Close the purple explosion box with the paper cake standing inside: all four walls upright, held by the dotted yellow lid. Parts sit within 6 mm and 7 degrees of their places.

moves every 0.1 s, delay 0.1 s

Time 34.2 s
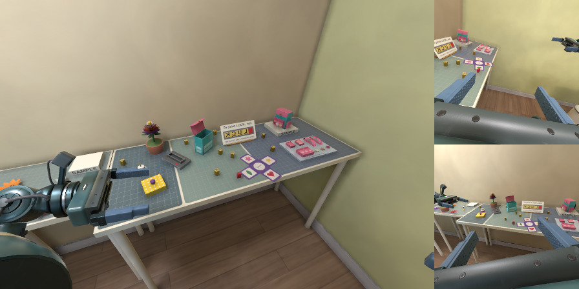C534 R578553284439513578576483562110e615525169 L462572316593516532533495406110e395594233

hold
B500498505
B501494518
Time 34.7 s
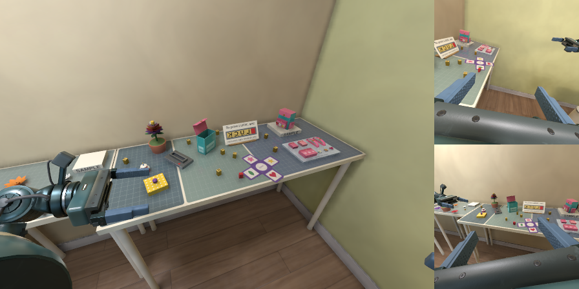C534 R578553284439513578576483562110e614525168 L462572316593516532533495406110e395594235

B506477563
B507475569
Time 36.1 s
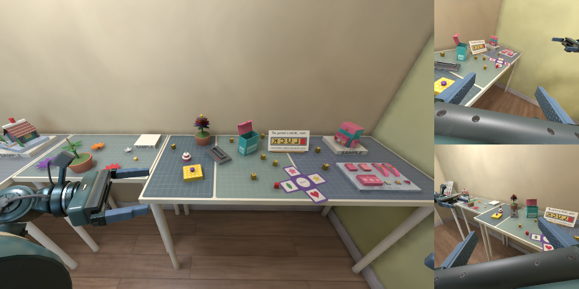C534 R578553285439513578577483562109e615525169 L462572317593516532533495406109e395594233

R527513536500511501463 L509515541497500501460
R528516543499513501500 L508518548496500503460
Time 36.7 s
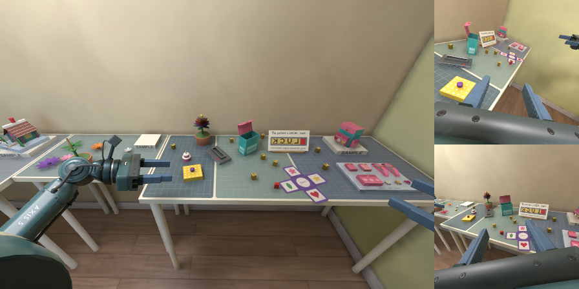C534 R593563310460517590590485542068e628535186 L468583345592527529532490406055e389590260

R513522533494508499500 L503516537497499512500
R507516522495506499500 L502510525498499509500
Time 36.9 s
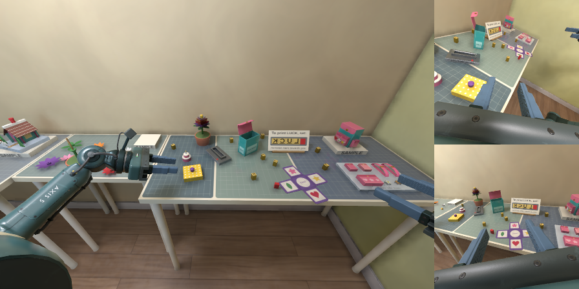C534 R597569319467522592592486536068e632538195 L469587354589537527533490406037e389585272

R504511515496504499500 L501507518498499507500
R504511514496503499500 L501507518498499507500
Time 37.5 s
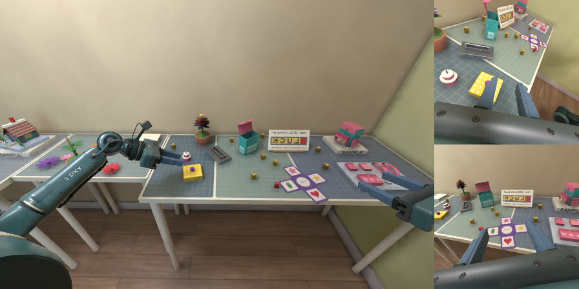C534 R599576328475531592594487531068e634543207 L470592366582551527536492407034e392581285

R499544540484505499500 L496517549495494518500
R494542536483504499500 L492515548495493517500
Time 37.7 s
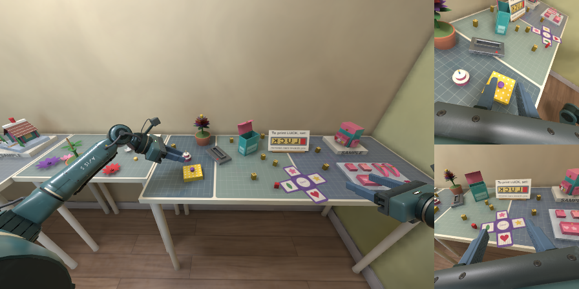C534 R599585336479541589596490528068e634550214 L470596376574561527539493408034e396580293

R488542531481502500500 L488512546495491517500
R485541527481501500500 L486509542495491516500
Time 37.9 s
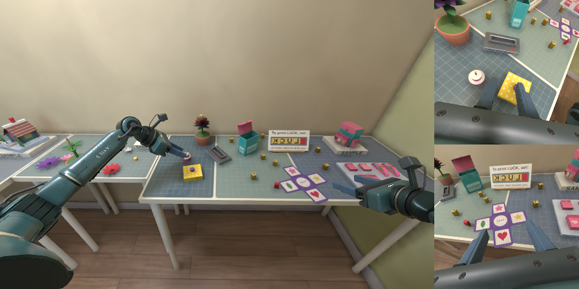C534 R598594344481552583596493527068e634556225 L468599386565571528545495411034e402577301

R484534522483499501500 L485506537496491515500
R485527515487499501500 L487505530496492512500
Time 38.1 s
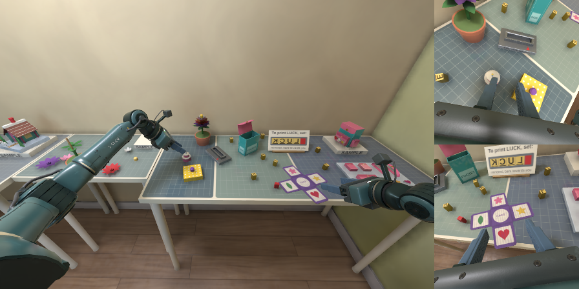C534 R594603349481563575596497528068e631560235 L465601395554579529551497414034e408574308

R491514507493499500500 L492502517498494507500
R496505502497500500500
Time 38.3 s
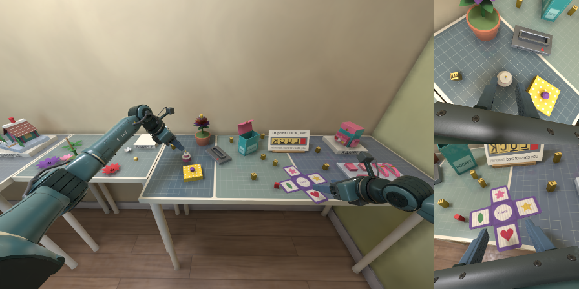C534 R591607351479569570596500529068e629561242 L463601400546584530555499417034e413570313

hold
hold
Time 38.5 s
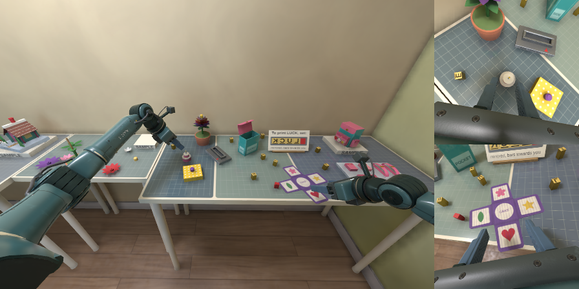C534 R591608352479569569596500529068e628562244 L462601401545584531556500417034e414569314

R498508506501499500500 L505511501
R496517511 L510520502500501500500
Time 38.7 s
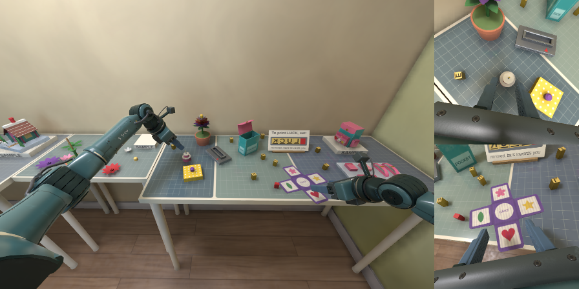C534 R591608352479569569596500529068e628562244 L462601401545584531557500418034e414569314

R494523512500499500500 L512524503
R495520511500499500500 L510519504
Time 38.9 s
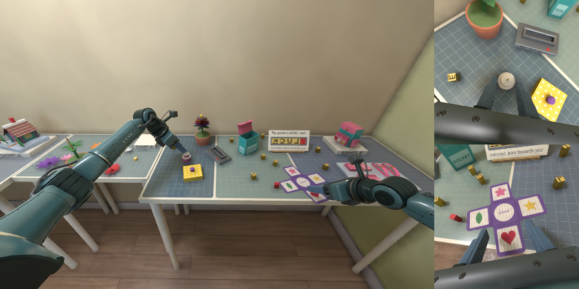C534 R590612355479569569596500530068e627564245 L465607401545584530556500417034e416571314

R496516507 L509516504
R498513504e497500505 L508514505
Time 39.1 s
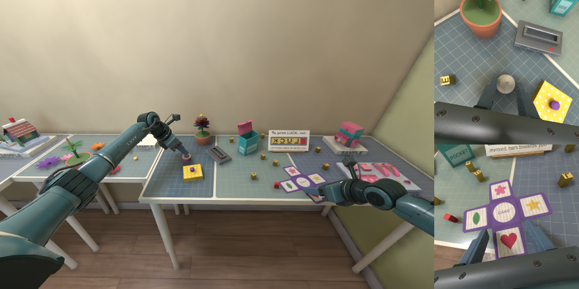C534 R589616357478569569595500530068e625566248 L467610402545584530556500417034e418572315

R500511501e499498503 L505509503
R500509501e499500502
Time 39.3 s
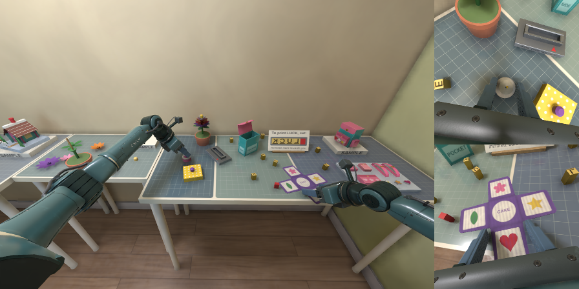C534 R589619357478569569595500530068e624567249 L469613403545584530556500417034e420573315

R501510501
hold
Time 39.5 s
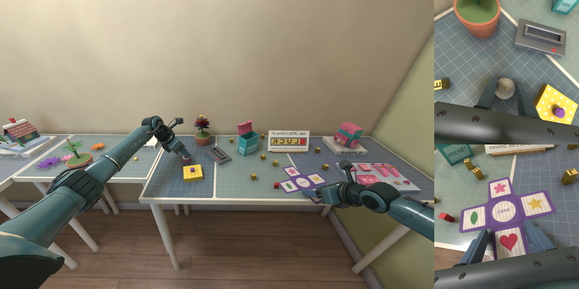C534 R589619358478568570595500530068e624566250 L469614403545584530556500417034e421573316

hold
L500501501
hold
L500501502
L500501503
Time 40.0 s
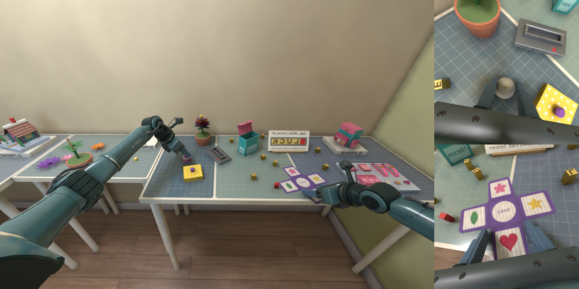C534 R589619358478568570595500530068e625566250 L469613403545584530556500417034e421573316

hold
L501502501
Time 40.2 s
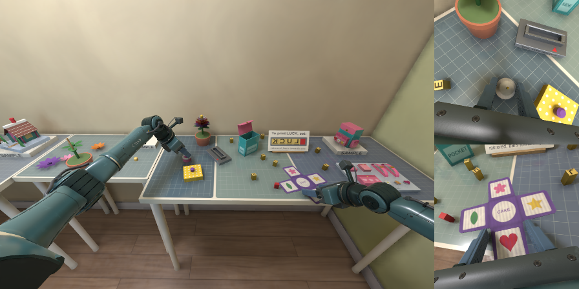C534 R589619358478568570595500530068e625566250 L469613404545584530556500417034e421573316

hold
hold
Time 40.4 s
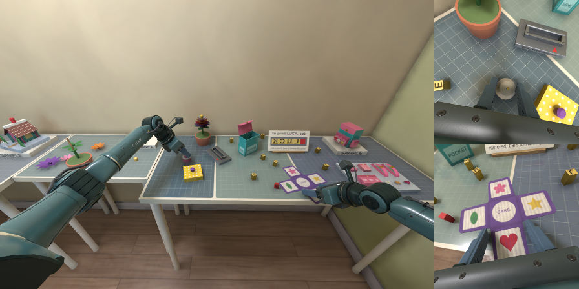C534 R589619358478568570595500530068e625566250 L469614404545584530556500417034e421573316

R500510501499499500490 L501502501500500500487
L501503501
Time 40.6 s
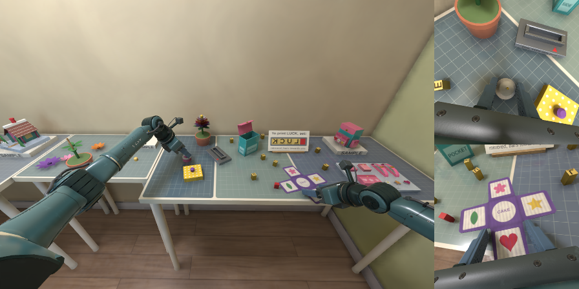C534 R589619358478568570595500530068e625566250 L469614404545584530556500417034e421573316

hold
R499510501498500499500
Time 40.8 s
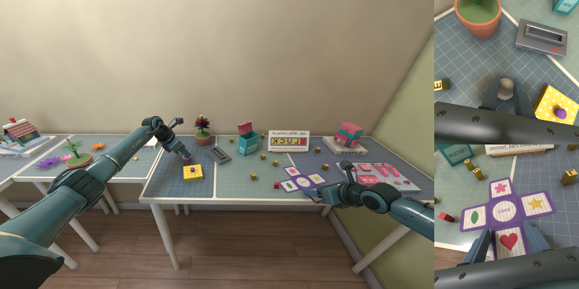C534 R589619358477567570595500531061e625566249 L469614404546584531556500417025e421573316

R500510499498500499495
L500502501500500500494
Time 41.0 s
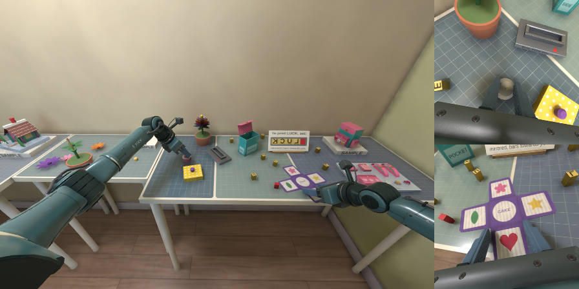C534 R589619358478567570595500531060e624566250 L469614404546584531556500417025e421573316

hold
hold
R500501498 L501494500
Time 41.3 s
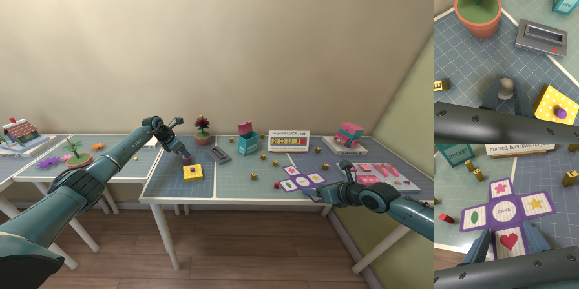C534 R589619358477567571595500531060e624566250 L469614404546583531556500417025e421573316

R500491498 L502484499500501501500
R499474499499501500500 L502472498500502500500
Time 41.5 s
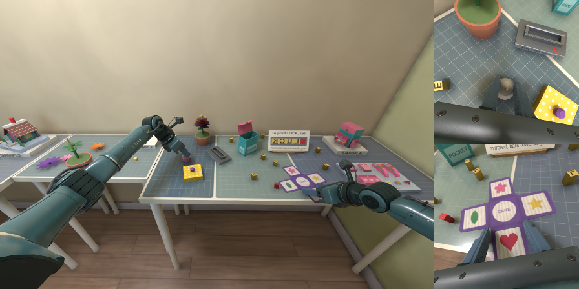C534 R589618357478568569595500531060e624566249 L469612403546584531556500417025e421573315

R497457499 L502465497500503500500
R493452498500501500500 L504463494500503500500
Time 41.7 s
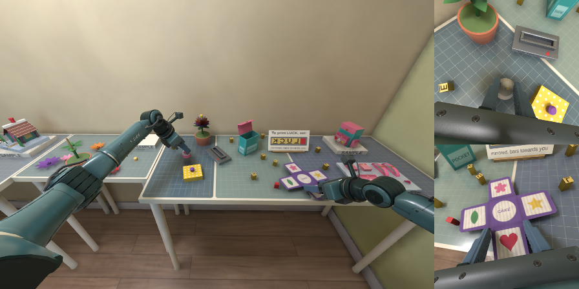C534 R588612357478568570595500530060e625564249 L469606403546584530554500416025e420571316

R489452498500502500500 L507464491500504500500
R481455496500503500500 L510466487500505500500
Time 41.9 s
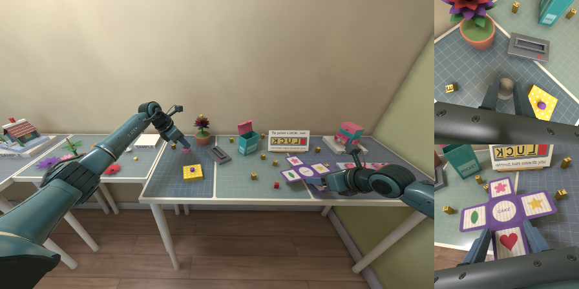C534 R587602357479568570596500529060e626561249 L470598401546584529552501415025e419568317

R473460494500503500500 L512468483499506500500e500495502
R464471492500504500500 L516473478499507500500e499498500
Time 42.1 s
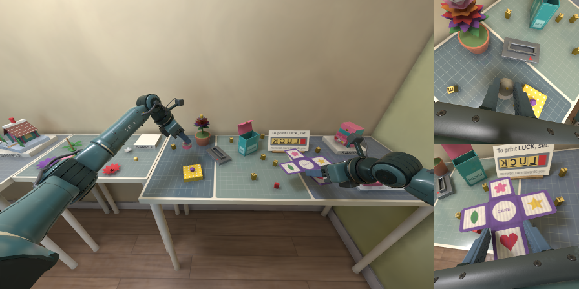C534 R582593356481568570596500527060e627558250 L472591399547584527549501413025e418566317

R458483490500504500500 L519479475500508499500
R454494489500504500500 L521485472500509500500
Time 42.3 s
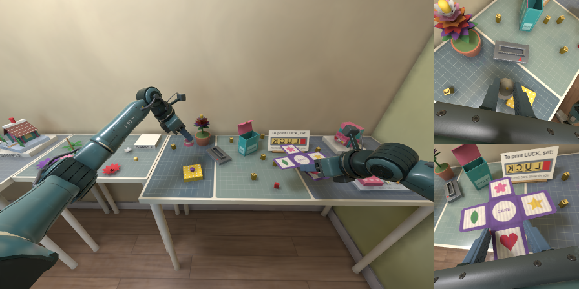C534 R575587354483568571597499524060e626556252 L476586394548584524545500411025e418565318

R453501488500504500500 L522490470500509500500
R453507488500505500500 L523494469499509500500
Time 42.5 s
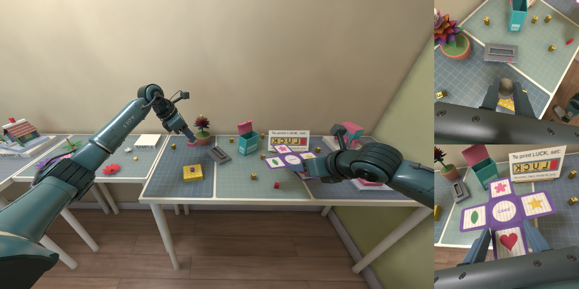C534 R565586352485568572598499521060e624557256 L480583388550584522539501408025e417566317

R452510488500505501500 L523496468499509500500
R452511488500504501500 L524497468500509500500
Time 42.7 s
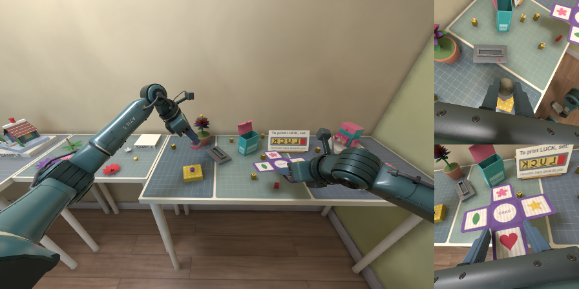C534 R555588349488568572598499518060e621559260 L485582381551584518533500406025e416566316

R453512488500504500500 L524498468500509500500
R453513489501504500500 L523499468500509500500
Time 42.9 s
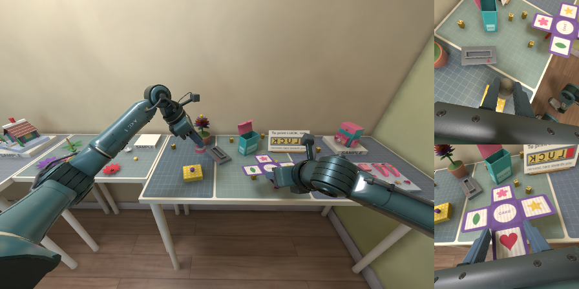C534 R546590346489568573599500515060e616562265 L490581374552584515527501404025e416567316

R454514489501504500500 L522502469499509500500
R455517489500504500500 L523505468499509500500
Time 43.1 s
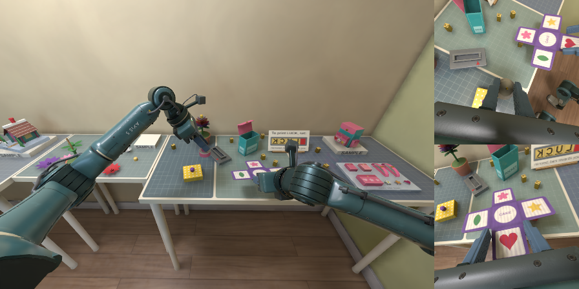C534 R536593344492567573599500512060e610565271 L494581368553584512521501402025e417568316

R457520489500504500500 L523509469500509500500
R459524489500504500500 L521515471500509500500
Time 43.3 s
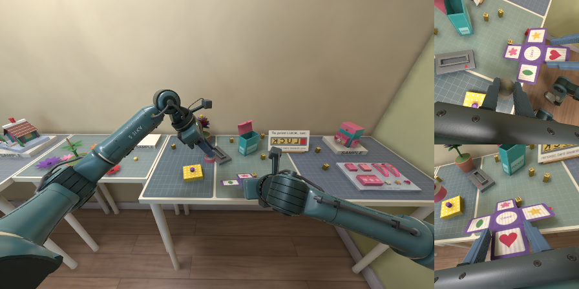C534 R527596342494567574600500509060e602569276 L499582361554584508514500401025e417570315

R462529490500504500500 L518521475500508500500
R468534492500504500500 L515527480500507500500e504518492
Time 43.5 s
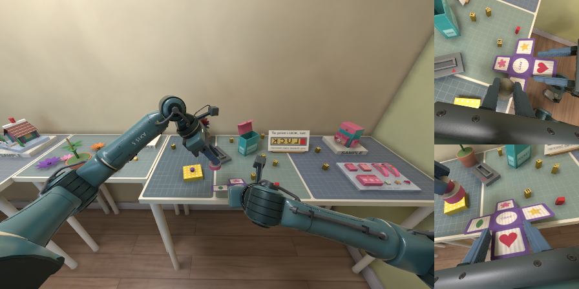C534 R518601339496567574600500506060e595573279 L503585355554584505508500400025e418572315

R475537494500503500500 L512532484500507499500
R485533496500502500500 L508535489499505500500
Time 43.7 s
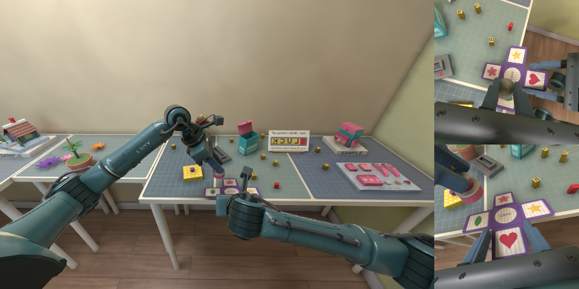C534 R512608338498567574600500503060e588577280 L506591351554584502503501400025e419575313

R492526497500502500500 L504534493500504500500
R498515499 L502528496
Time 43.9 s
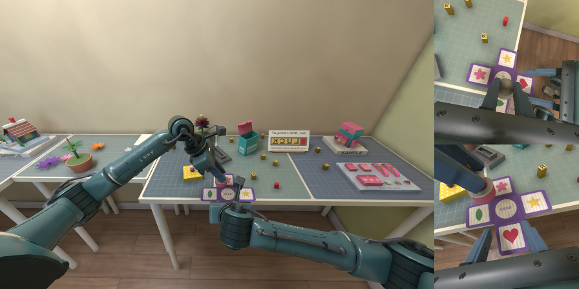C534 R510615337499567574600500501056e583581280 L508598349554584500500500400025e419579311

L500515499500501500500
R500500500
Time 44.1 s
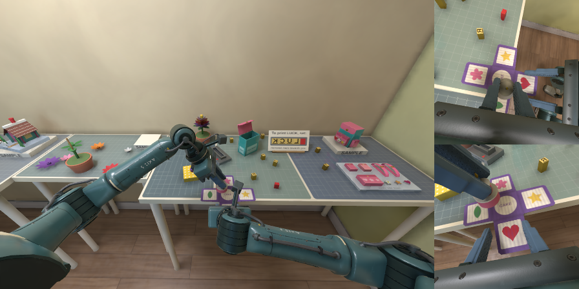C534 R509617337500567574600500500056e582582279 L508603348555584499498500400025e419581309

hold
R500500500500500500514
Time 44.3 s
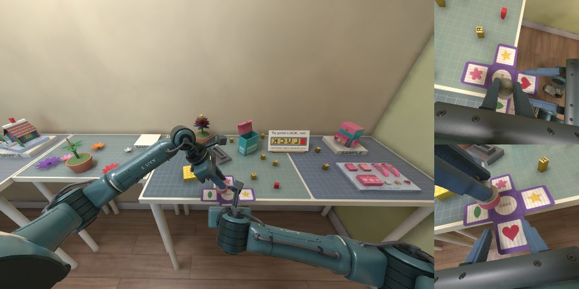C534 R509617337500567574600500500056e582582279 L508604348555584499498500400025e419581309

R500495501 L490499500
R500488502 L476496499
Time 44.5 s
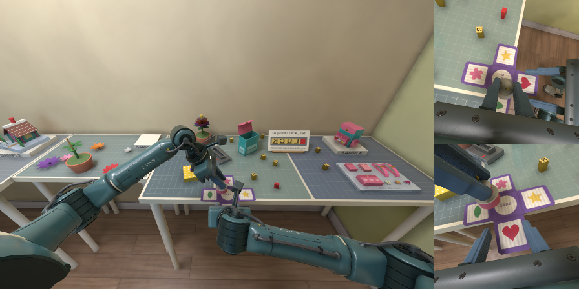C534 R509617337500567574600500500062e582582279 L508604348555584499498500400025e419581309

R500487507 L460494499
R500492514 L452492498
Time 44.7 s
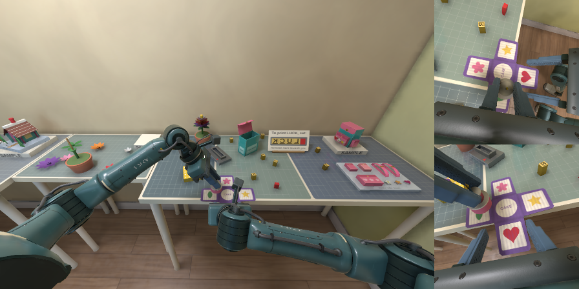C534 R509614338500567574600500500070e582581280 L501603348555584499498500400025e415581308

R501497522499500500500 L453493498
R501499528499499500500 L462494498
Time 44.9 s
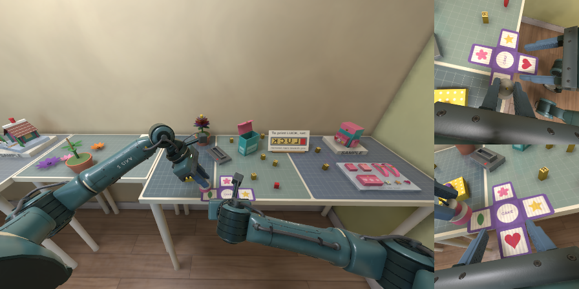C534 R509613341500567574600500500070e582580281 L491601348555584499498500400025e407578304

R502500532 L477497499
R501500532499499501500 L491499500
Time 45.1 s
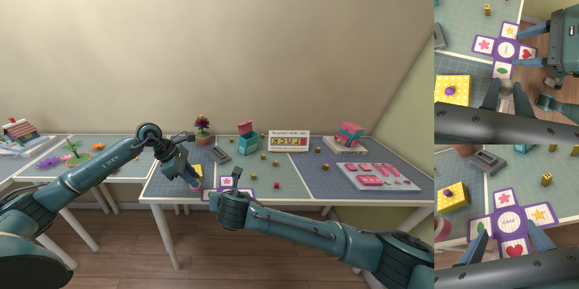C534 R509613347500568574600500501070e581579282 L484600348555584499498500400025e401576301

R501500532
R502499531499499500500
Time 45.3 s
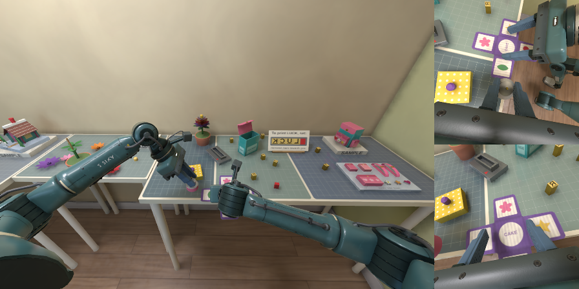C534 R509613354499568573600500502070e579577284 L483600348555584499498500400025e399575300

R501500527
R501501521
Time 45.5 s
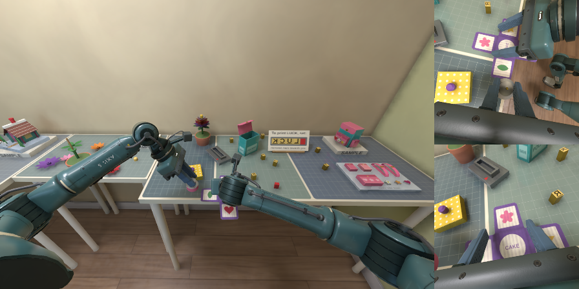C534 R510613360499569572600500502070e578575285 L483600348554584499498500400025e400575300

R500505513
R500509507
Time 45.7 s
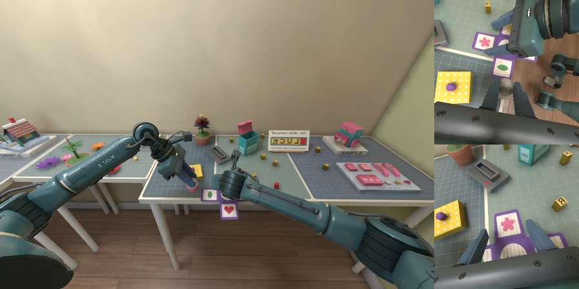C534 R510614364499569572600500502070e576574286 L483600348554584499498500400025e400575300

R500512502
R500512500
